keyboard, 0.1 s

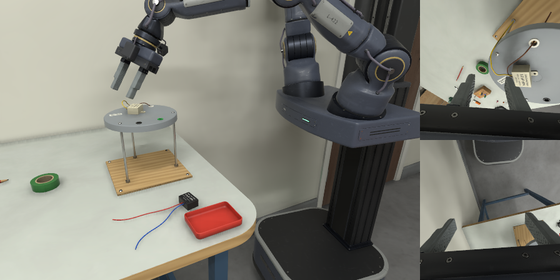R 94 -54 1012, 0 100 0, 29 0 -96, 110. L -227 160 736, -46 86 -23, 80 30 -52, 47. Camera 1172, 0 38 92, 100 1 0

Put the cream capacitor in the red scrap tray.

L> d3 s2 k1 e4
